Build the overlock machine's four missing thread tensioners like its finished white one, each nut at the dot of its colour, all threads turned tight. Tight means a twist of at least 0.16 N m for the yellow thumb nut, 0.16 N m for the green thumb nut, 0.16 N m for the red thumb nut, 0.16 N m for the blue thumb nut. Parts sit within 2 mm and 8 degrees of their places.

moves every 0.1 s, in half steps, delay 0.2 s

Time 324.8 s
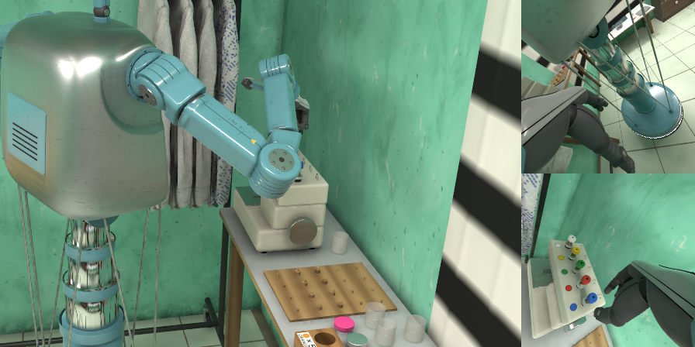C523 R532670692500600500564500577018t514524624i515570626m506543574e519659610 L387735742494600506438491578096t515512623i521394624m504394625e321644772

hold
hold
hold
hold
hold
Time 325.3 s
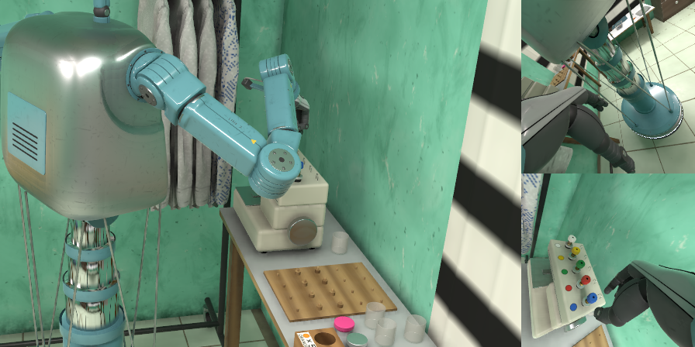C523 R532670692500600500564500577018t514524624i515570626m506543574e519659610 L387735742494600506438491578096t515512623i521394624m504394625e321644772

done
